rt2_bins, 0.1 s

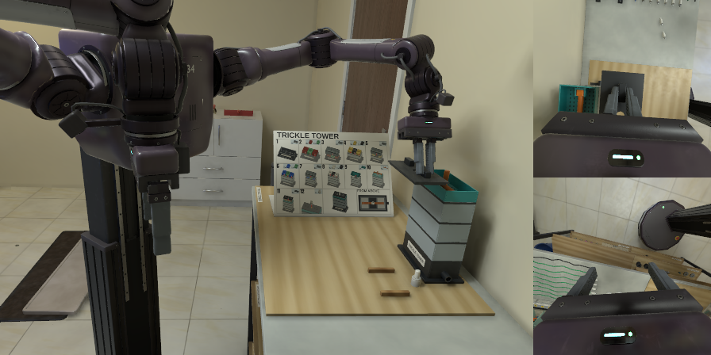R 384 -259 334, 0 0 -100, -85 52 0, 94. L 573 365 308, 27 -32 -91, -77 -64 0, 13. Base. Camera 781 -568 584, -54 77 -34, 81 59 5

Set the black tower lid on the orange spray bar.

0 128 128 128 128 128 128 37 128 139 131 127 128 130 255 128 128 128
